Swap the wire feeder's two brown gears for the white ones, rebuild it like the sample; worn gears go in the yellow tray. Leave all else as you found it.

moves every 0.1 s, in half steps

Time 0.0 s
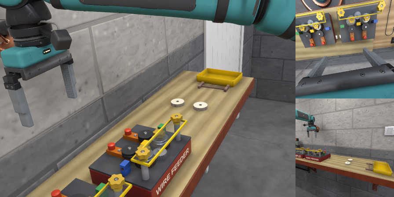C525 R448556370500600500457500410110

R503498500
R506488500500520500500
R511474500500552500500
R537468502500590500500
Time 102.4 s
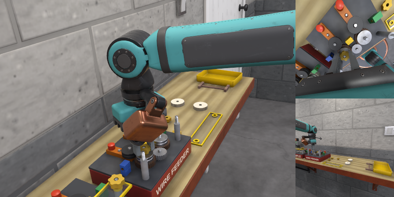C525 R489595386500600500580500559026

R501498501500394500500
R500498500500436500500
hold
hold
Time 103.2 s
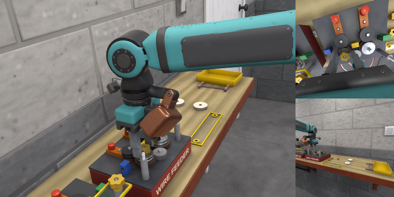C525 R488595386500600500553500585040

hold
R504498499
R504498499500528500500
R503498500500572500500
R501498499501610501500
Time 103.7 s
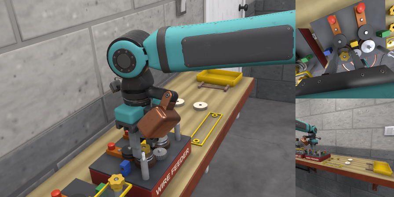C525 R489595386500600500559500581040

R501498499501630501500
R501498499500634500500
R501498499499634501500
R500498500499634501500
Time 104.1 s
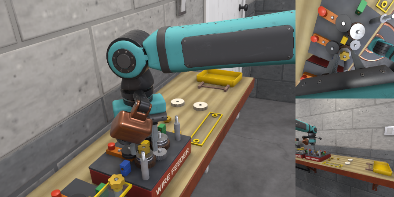C525 R489595386500600500600500508040

R503498500501634501500
R503498500500634500500
R501498499500634500500
R501498499499634501500
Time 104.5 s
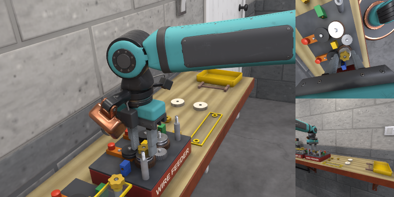C525 R489595386500600500575500434040

R501498499501634501500
R503498500501634501500
R501498499500636500500
R501498499500636500500
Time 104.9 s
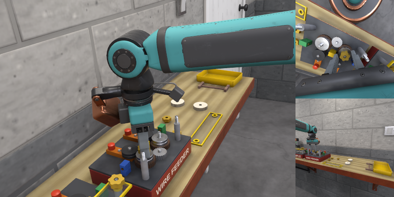C525 R489595386500600500504500400040

R501498499500634500500
R503498500501634501500
R503498500501634501500
R501498499500634500500
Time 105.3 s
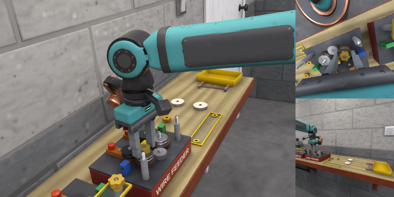C525 R489595386500600500438500422040

R501498499500634500500
R501498499500634500500
R501498499500634500500
R501498499500634500500
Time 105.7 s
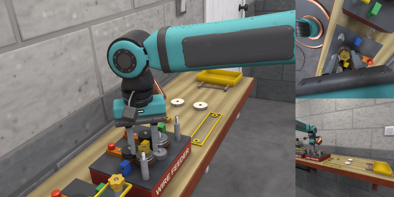C525 R489595386500600500400500501040

R500498500500634500500
R501498499500636500500
R501498499500636500500
R503498500500622500460
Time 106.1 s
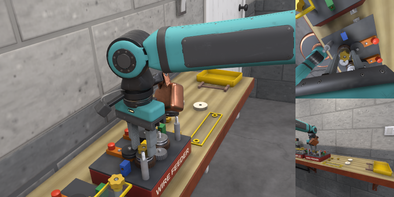C525 R489595386500600500432500573040

R503498500500580500500
hold
hold
R501498499500488500500
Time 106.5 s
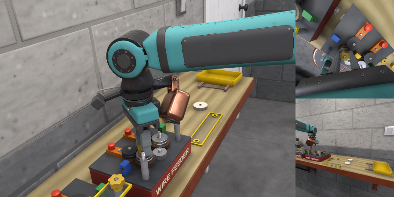C525 R489595386500600500462500592026

R501498499500446500500
R501498499500404500500
R501498499500376500500
R501498499500368500500
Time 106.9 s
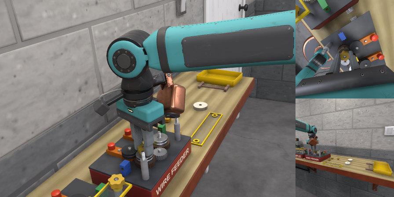C525 R489595386500600500425500566026

R501498499500366500500
R503498500500366500500
R503498500500366500500
R503498500500366500500
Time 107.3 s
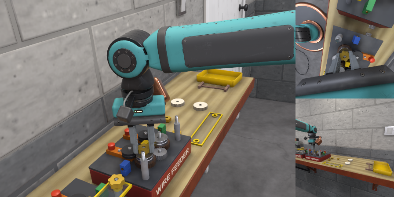C525 R489595386500600500400500492026

R501498499500364500500
R501498499501364499500
R501498499501366499500
R501498499501366499500
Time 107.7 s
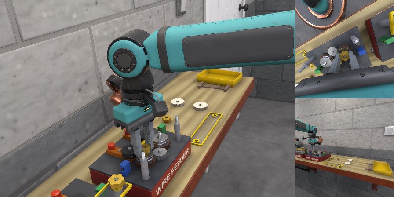C525 R489595386500600500437500422026

R501498499501366499500
R503498500501366499500
R503498500501366499500
R503498500503366500500
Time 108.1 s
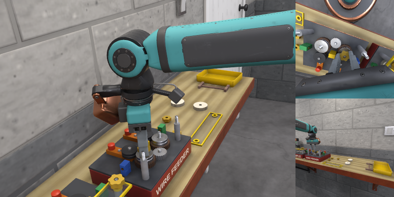C525 R489595386500600500512500401026

R501498499503364500500
R501498499501364501500
R501498499501366501500
R501498499501366501500
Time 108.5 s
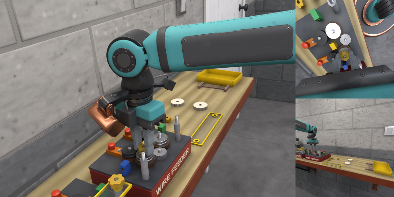C525 R489595386500600500581500441026

R501498499501366501500
R501498499501366501500
R501498499501366501500
R501498499501366501500
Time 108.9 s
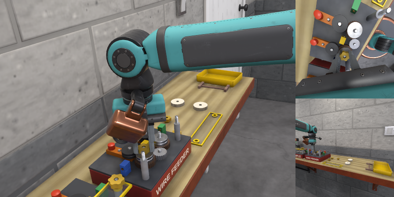C525 R489595386500600500599500517026

R501498499501364501500
R501498499501368501500
R501498499500402500500
R501498499500446500500
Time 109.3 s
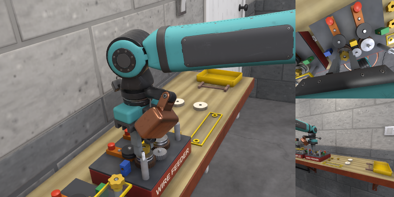C525 R489595386500600500559500581026

hold
hold
hold
R501498499500500500514
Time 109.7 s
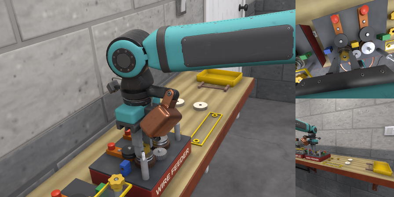C525 R489595386500600500553500585026

hold
hold
hold
R503498500500504500500
R503498500500536500500
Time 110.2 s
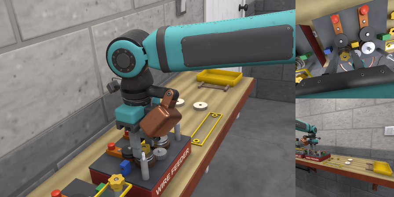C525 R489595386500600500553500585040

R503498500501580501500
R501498499500616503500
R501498499500632503500
R501498499499634501500
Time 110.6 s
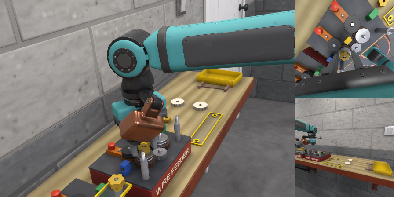C525 R489595386500600500594500533040

R501498499500634500500
R501498499500634500500
R503498500500634500500
R503498500499634501500
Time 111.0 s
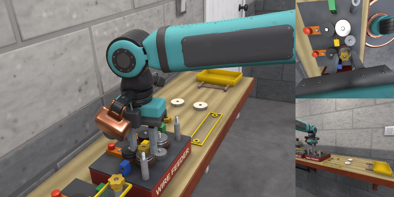C525 R489595386500600500589500455040

R503498500499634501500
R501498499501636501500
R501498499501636501500
R501498499500634500500
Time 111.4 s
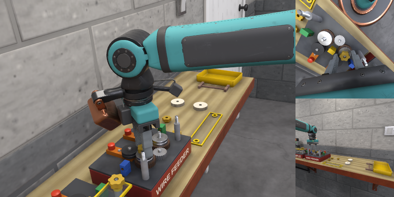C525 R489595386500600500529500404040

R501498499500634500500
R501498499500634500500
R501498499501634501500
R503498500501634501500
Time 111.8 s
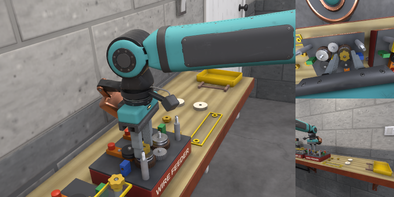C525 R489595386500600500451500413040

R503498500500634500500
R500500500500634500500
R500498500500634500500
R501498499500634500500
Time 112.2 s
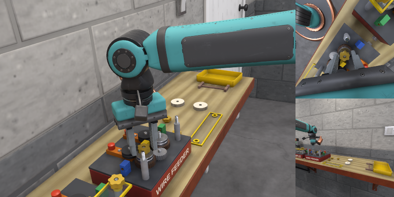C525 R489595386500600500403500475040

R501498499500636500500
R501498499500636500500
R501498499500634500500
R503498500500634500500
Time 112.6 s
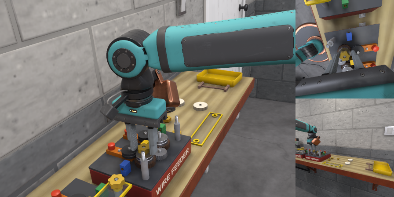C525 R489595386500600500415500553040

R503498500500634500500
R501498499500614500460
R501498499500572500500
hold
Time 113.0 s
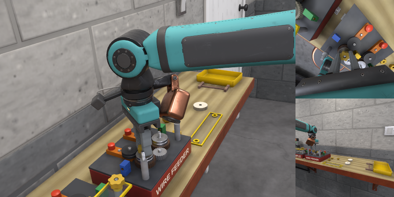C525 R489595386500600500459500591026

hold
R501498499500480500500
R501498499500438500500
R501498499500396500500
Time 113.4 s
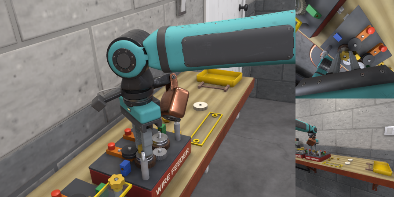C525 R489595386500600500451500587026

R501498499500372500500
R501498499500366500500
R501498499500366500500
R501498499500366500500
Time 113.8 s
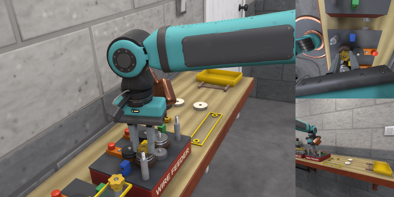C525 R489595386500600500404500528026

R501498499500366500500
R501498499500366500500
R501498499500366500500
R501498499500366500500
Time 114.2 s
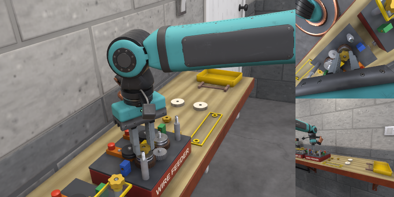C525 R489595386500600500419500442026

R501498499500364500500
R501498499500364500500
R501498499501366499500
R503498500501366499500
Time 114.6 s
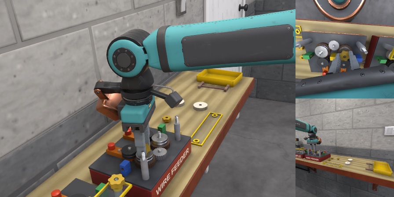C525 R489595386500600500486500401026

R503498500500366500500
R503498500501366501500
R503498500501366501500
R503498500503366500500
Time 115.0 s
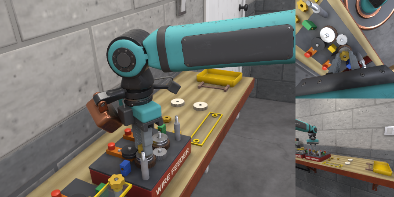C525 R489595386500600500562500422026

R503498500501364501500
R503498500501364501500
R503498500501366501500
R503498500501366501500
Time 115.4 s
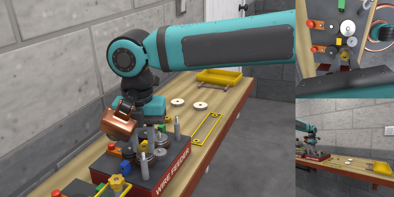C525 R489595386500600500600500491026

R501498499501366501500
R501498499501364501500
R501498499500366500500
R503498500500372500500
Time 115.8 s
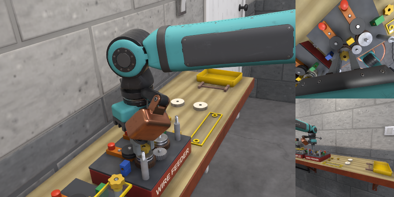C525 R489595386500600500575500566026

R503498500500410500500
hold
hold
hold
hold
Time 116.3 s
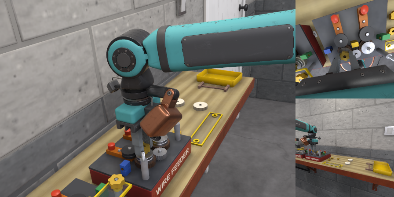C525 R489595386500600500553500585026

R501498499500500500514
hold
hold
hold
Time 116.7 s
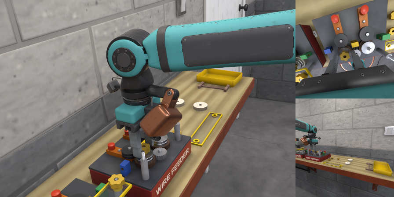C525 R489595386500600500553500585040

R503498500500524500500
R503498500501566501500
R503498500501606501500
R501498499500628500500
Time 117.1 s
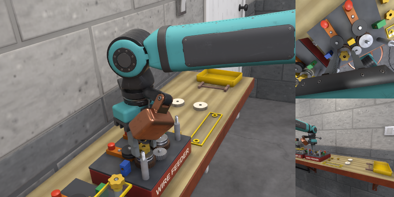C525 R489595386500600501582500557040

R500498500499634501500
R500498500499634501500
R501498499501634501500
R503498497500634500500
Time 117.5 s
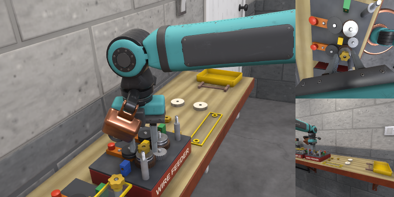C525 R489595386500600500598500480040

R501498499500634500500
R503498500499634501500
R503498500501634501500
R503498500501634501500
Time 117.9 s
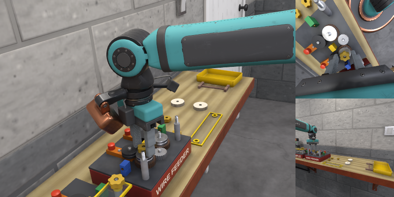C525 R489595386500600500554500416040

R501498499501634501500
R501498499500634500500
R501498499500634500500
R501498499500634500500
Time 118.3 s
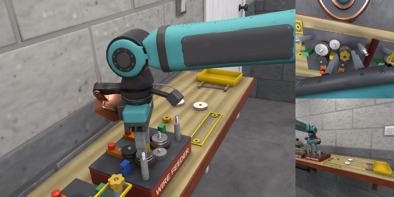C525 R489595386500600500476500403040

R501498499501634501500
R501498499501634501500
R501498499501634501500
R501498499500634500500
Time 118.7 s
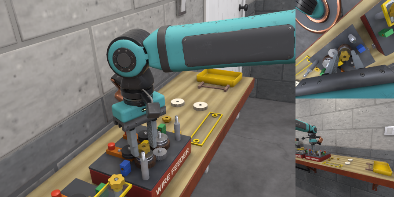C525 R489595386500600500413500450040

R501498499500634500500
R503498500499634501500
R503498500500634500500
R503498500500634500500
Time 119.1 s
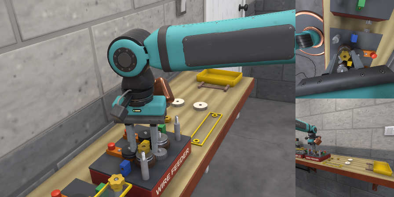C525 R489594386500600500404500528040

R500498500500634500500
R500498500500634500500
R501498499500624500460
R501498499500586500500
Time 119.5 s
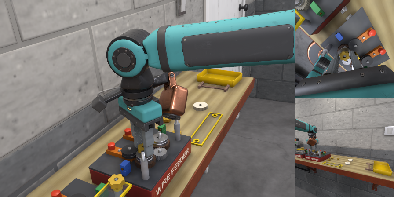C525 R489594386500600500451500587027

hold
hold
R501498499500490500500
R501498499500450500500
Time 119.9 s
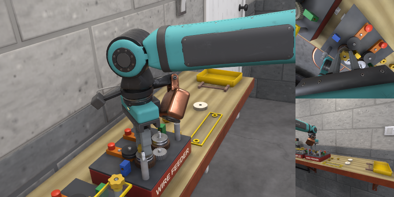C525 R489594386500600500458500591026

R501498499500408500500
R501498499500378500500
R501498499500370500500
R501496499500368500500
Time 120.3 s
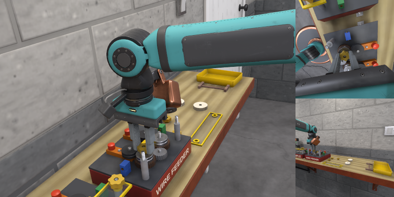C525 R489594386500600500409500542026

R501496499500366500500
R501496499500366500500
R501496499500366500500
R501496499500366500500
